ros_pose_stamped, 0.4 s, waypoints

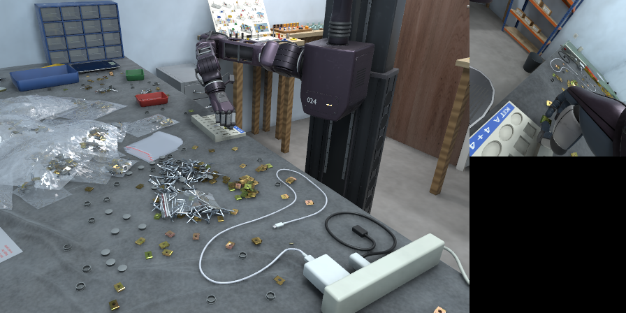R 347 -197 39, 1 1 -100, 35 94 1, 3, tips 14 27 90, 15 48 92, 5 37 58, -8 34 52, -18 33 47. Base. Camera 1184 550 512, -68 -58 -45, -65 76 1
pose: {position: {x: 0.3473, y: -0.1968, z: 0.0387}, orientation: {x: 0.178, y: 0.984, z: 0.005, w: 0.003}}
gripper: {position: 0.0030}
thumb: {thumb_x: 0.0145, thumb_y: 0.0269, thumb_z: 0.0901}
index: {index_x: 0.0153, index_y: 0.0480, index_z: 0.0915}
middle: {middle_x: 0.0053, middle_y: 0.0370, middle_z: 0.0577}
ring: {ring_x: -0.0081, ring_y: 0.0341, ring_z: 0.0516}
little: {little_x: -0.0179, little_y: 0.0332, little_z: 0.0467}
base: {forward: 0.0000, left: 0.0000, turn_left: 0.000}

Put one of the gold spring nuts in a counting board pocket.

pose: {position: {x: 0.3376, y: -0.2093, z: 0.0212}, orientation: {x: 0.186, y: 0.982, z: 0.002, w: 0.001}}
gripper: {position: 0.0004}
thumb: {thumb_x: 0.0147, thumb_y: 0.0291, thumb_z: 0.0891}
index: {index_x: 0.0153, index_y: 0.0460, index_z: 0.0905}
middle: {middle_x: 0.0053, middle_y: 0.0371, middle_z: 0.0579}
ring: {ring_x: -0.0082, ring_y: 0.0340, ring_z: 0.0516}
little: {little_x: -0.0177, little_y: 0.0332, little_z: 0.0468}
base: {forward: 0.0001, left: 0.0000, turn_left: 0.000}
